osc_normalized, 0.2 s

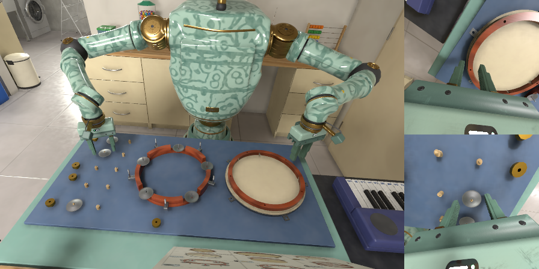R 404 -395 37, 0 0 -100, 39 -92 0, 56. L 430 295 97, 0 1 -100, 42 -91 0, 32. Base. Camera 991 -28 603, -78 -1 -62, -5 100 5

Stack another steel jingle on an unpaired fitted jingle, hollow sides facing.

[0.000, 0.001, -0.030, 0.000, 0.000, 0.000, -0.02, 0.000, 0.000, 0.000, 0.000, 0.000, 0.000, 0.42, 0.000, 0.000, 0.000]
